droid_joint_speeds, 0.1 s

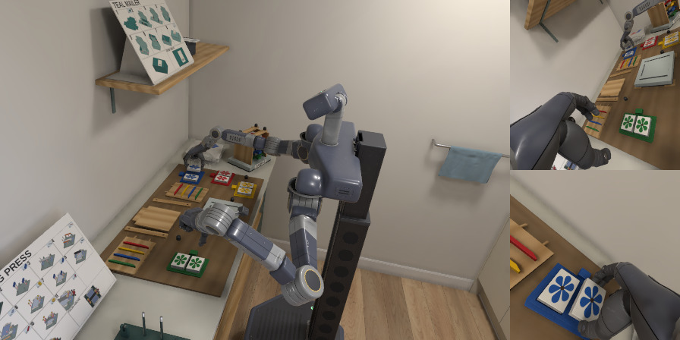R joints 44 71 -65 44 67 -56 -11, 681 -405 62, -1 2 -100, 100 6 0, 65, tips 16 7 124, 24 88 125, 7 88 125, -10 43 56, -22 42 51. L joints 92 75 -55 95 114 -87 -40, 402 379 275, 18 -18 -97, -68 69 -25, 58, tips 15 -10 125, 24 -83 126, 6 -83 125, -10 -40 66, -21 -39 60. Torso joints 539. Base. Camera 108 1253 1024, 13 -87 -48, -98 -20 9

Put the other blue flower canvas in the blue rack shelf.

[-0.07, 0.01, 0.03, -0.13, 0.03, 0.03, -0.08, 0.48, 0.000, 0.000, 0.000, 0.000, 0.000, 0.000, 0.000, 0.000, 0.000, 0.000, 0.000, 0.000, 0.000, 0.000, 0.000, 0.00, 0.00, 0.00, 0.00, 0.00, 0.00, 0.00, 0.40, 0.000, 0.000, 0.000, 0.000, 0.000, 0.000, 0.000, 0.000, 0.000, 0.000, 0.000, 0.000, 0.000, 0.000, 0.000, 0.000, 0.000, 0.000, 0.00]
